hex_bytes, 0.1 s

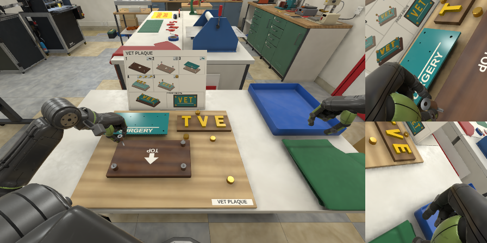R 454 357 339, 0 100 1, -57 0 82, 17, tips 15 24 124, 16 70 126, 6 43 74, -10 40 66, -21 39 60. L -242 446 367, 0 100 -1, -50 -1 -87, 4, tips 16 -35 124, 16 -62 125, 7 -45 63, -10 -43 56, -22 -42 51. Base. Camera 531, 0 70 71, 100 0 0

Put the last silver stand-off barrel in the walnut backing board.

800800800800800800D0F800800800800800800800800800800800800800800800800800819800800800FFF800800800800800800800800800800800800800800800800800800
